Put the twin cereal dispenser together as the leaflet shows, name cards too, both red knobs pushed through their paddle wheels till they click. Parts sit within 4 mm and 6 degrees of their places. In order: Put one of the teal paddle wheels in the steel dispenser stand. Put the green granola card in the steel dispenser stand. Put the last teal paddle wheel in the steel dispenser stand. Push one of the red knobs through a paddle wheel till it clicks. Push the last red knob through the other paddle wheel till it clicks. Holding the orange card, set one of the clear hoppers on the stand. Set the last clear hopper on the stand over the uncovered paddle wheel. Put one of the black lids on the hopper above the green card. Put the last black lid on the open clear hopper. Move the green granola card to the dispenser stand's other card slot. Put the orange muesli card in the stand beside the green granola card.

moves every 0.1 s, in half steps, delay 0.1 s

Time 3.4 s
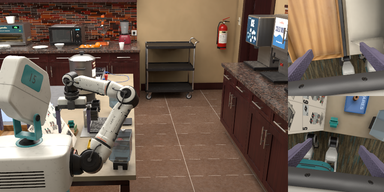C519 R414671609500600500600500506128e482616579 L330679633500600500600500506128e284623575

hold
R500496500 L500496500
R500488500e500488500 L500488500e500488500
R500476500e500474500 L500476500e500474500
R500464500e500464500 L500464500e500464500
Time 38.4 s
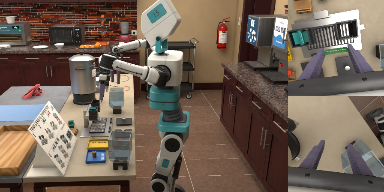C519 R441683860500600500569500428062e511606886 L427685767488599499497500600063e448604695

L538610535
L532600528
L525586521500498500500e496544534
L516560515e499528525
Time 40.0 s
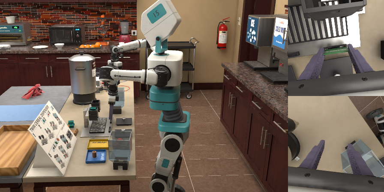C519 R441683860500600500569500428062e511606886 L439721777488599509496490599063e445623702

L500508494497500500500
L500510497494500500500
L501510501489500500500
L500510503489500500500
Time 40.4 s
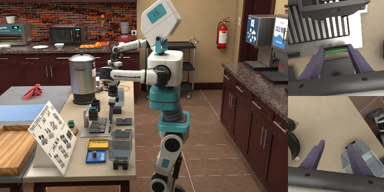C519 R441683860500600500569500428062e511606886 L439723776488599506496493600063e445624703

L500510503492500500500
L500506503494500500500
hold
hold
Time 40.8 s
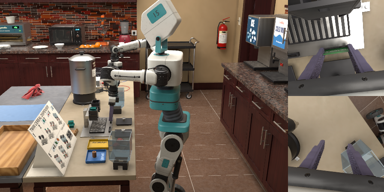C519 R441683860500600500569500428062e511606886 L439725777488599500496500600063e445625709

hold
L500498500500500500517
hold
hold
hold
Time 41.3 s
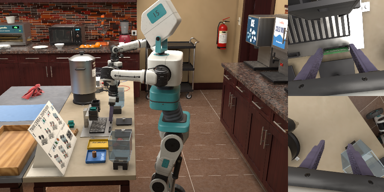C519 R441683860500600500569500428062e511606886 L439724777488599500496500600080e445625709

hold
hold
hold
hold
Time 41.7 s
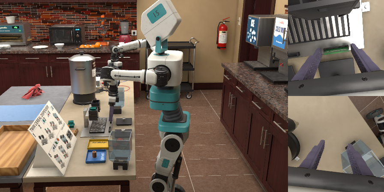C519 R441683860500600500569500428062e511606886 L439724777488599500496500600080e445625709

hold
hold
hold
R501500510 L500492500500500500540
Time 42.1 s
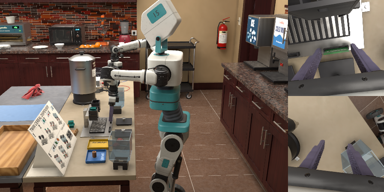C519 R441683860500600500569500428062e511606886 L439724777488599500496500600080e445625709

R503500524 L500480500500500500540
R508500547 L500462500500500500540e500472492
R510498567 L500448500500500500536e502462493
R510498575 L500442500
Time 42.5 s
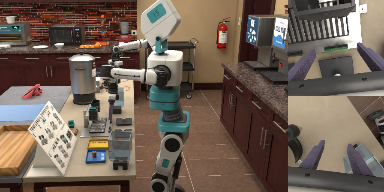C519 R442683868500600500569500428062e514607887 L439718777488599500496500600120e445622708

R510500573 L500444500
R508500553 L500458500
R505500531 L500476500
R502500514 L501490499
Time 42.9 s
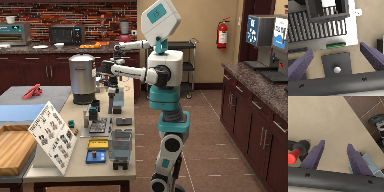C519 R445683881500600500569500428062e519610890 L439708777488599500496500600128e446615706

hold
hold
hold
B500500502
B499500509
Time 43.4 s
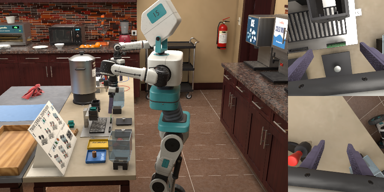C519 R445683882500600500569500428062e519610890 L439707777488599500496500600128e446614706

B498500518
B497500528
R499498499 L499500499 B496500538
B495500547
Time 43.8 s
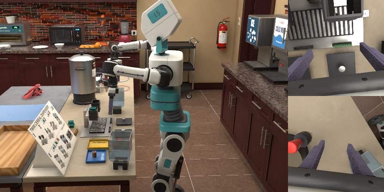C519 R437683875500600500574500432062e513610889 L439707770488599499489500599128e449614701

R499500499 B495500554
R499500499 L500500497 B494499560
R499500499 B493499566
B493500572
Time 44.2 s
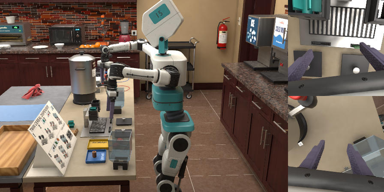C519 R420683855500600500584500446062e494610881 L440707751489599497472500596128e462614686

B493500575
B493499577
R499500499 B492499579
R500500500 B492499579
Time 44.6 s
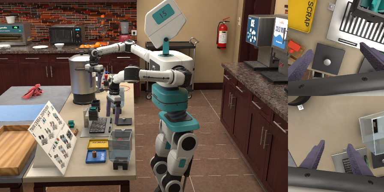C519 R404682823500600500595500467062e470610867 L447707727490599495451500587128e483614669

R501500499500498500500 B492500578
R500500500 B493500575
B493500571
B494499566
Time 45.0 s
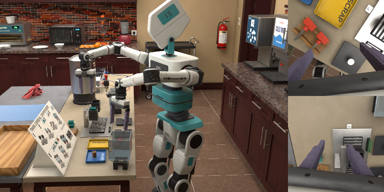C519 R395683788501600500600500491062e449610845 L460707705491599492431500573128e509614657

B494499561
B495500554
R500500503 B496500547
B496500538
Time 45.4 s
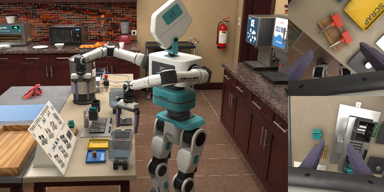C519 R395683761500600500600500509062e436610825 L473707690493599491419500559128e531614652

L499500501 B497500529
B498500519
L499500501 B499500510
R500500503500502500500
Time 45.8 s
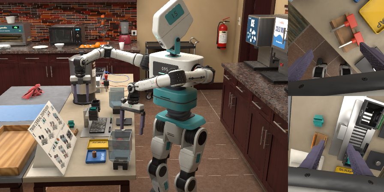C519 R396683749500600500598500517062e431610815 L480707685494599490415500553128e542614651

L499500501
hold
hold
R499500501
R488504505
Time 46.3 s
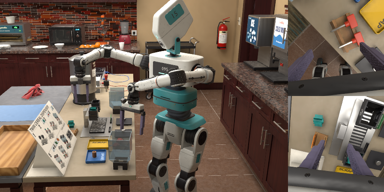C519 R396682749500600500599500517062e431610815 L480707685494599490415500553128e542614651

R474512508
R454530513
R438548519
R431572520
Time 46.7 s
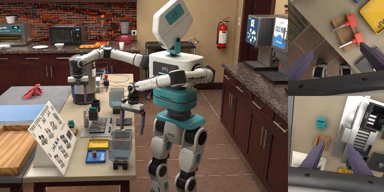C519 R390686751500600500599499517062e430612813 L480707685494599490415500552128e542614651

R431588520499498501500
R443592518
R458584514
R474560508
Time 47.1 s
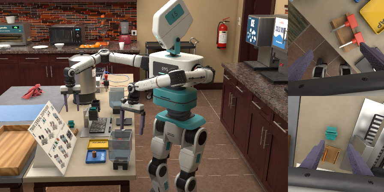C519 R376703755501600500598499517062e428618806 L480707685494599490415500552128e542614651

R486536502
R494516500
hold
hold
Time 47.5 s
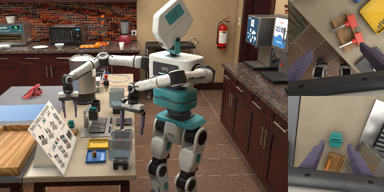C519 R372713756501600500598499518062e427623803 L480707685494599490415500552128e542614651

hold
R499510501
R499524501500498500500
R500536500
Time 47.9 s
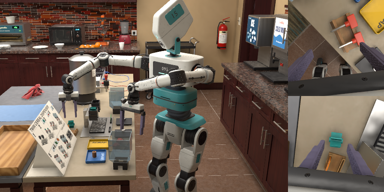C519 R372714757500600500598500518062e427623803 L480707685494599490415500552128e542614651

R500540500e499512487
R500532500e499506487
R500520500499498501500
R500510500
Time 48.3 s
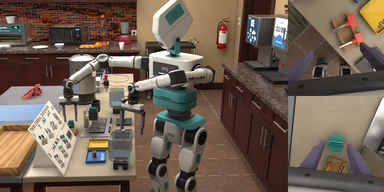C519 R372721757500600500598500519062e426625800 L480707685494599490415500552128e542614651

hold
hold
R500500500500500500470
hold
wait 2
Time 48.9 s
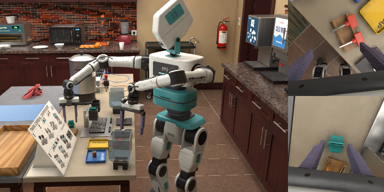C519 R372723757500600499598500519062e426626800 L480707685494599490415500552128e542614651

hold
hold
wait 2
R500490500
R500478500
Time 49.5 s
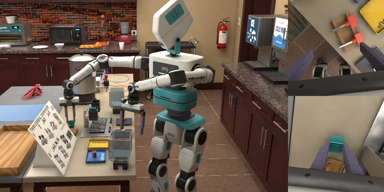C519 R372723757500600499598500519035e426626801 L480707685494599490415500552128e542614651

R504460502
R508440503500502500500
R518418508501504499500
R531402515501506499500
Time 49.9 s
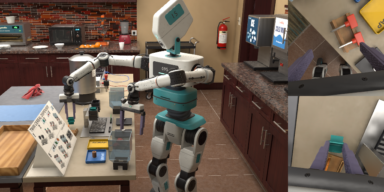C519 R373714757499600499598501519035e427622804 L480707685494599490415500552128e542614651

R546396523501506499500
R560396529501508499500
R571402535500508497500
R581414540500508497500
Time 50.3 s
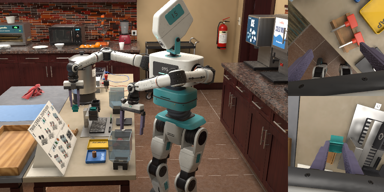C519 R383692762499600500599501514035e432615819 L480707685494599490415500552128e542614651

R590436544501508499500
R596458547503508497500
R589486543502508496500
R574508535502506496500
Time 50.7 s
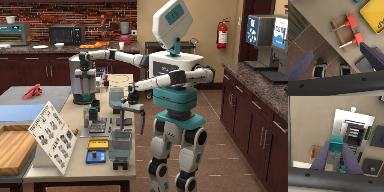C519 R402677771498600500600502508035e440620835 L480707685494599490415500552128e542614651

R549520523
R528522512500502497500
R513514505
hold
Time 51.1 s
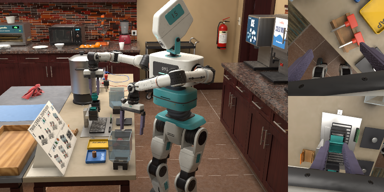C519 R413680776500600500600500505035e445627843 L480707685494599490415500552128e542614651

hold
R500506500
R500514500
R500524500
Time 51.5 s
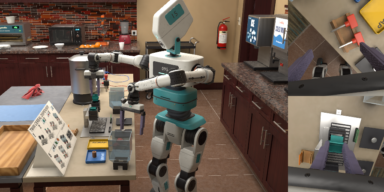C519 R414681776500600500600500504035e445627843 L480707685494599490415500552128e542614651

R500532500
R500536500
R500534500
R500526500
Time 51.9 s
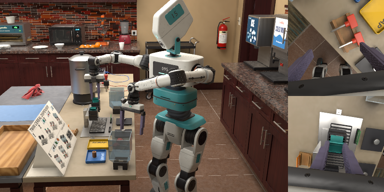C519 R414688776500600500600500504035e446628844 L480707685494599490415500552128e542614651

R500516500
hold
hold
R500502500500500500520
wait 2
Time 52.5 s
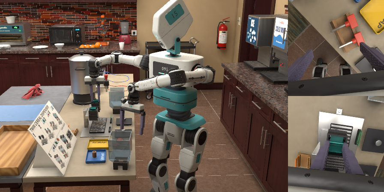C519 R414691776500600499600500505035e446628844 L480707685494599490415500552128e542614651

hold
hold
hold
hold
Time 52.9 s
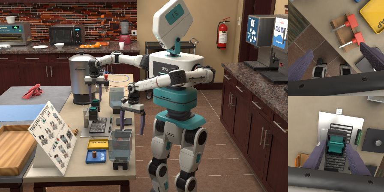C519 R414691776500600500600500505055e446629844 L480707685494599490415500552128e542614651

hold
R499494501 L513498499500508500500
R500484500 L533498497501520499500
R504470493500498500500 L561496492503538497500
R509462483500494500500 L589494490504554496500
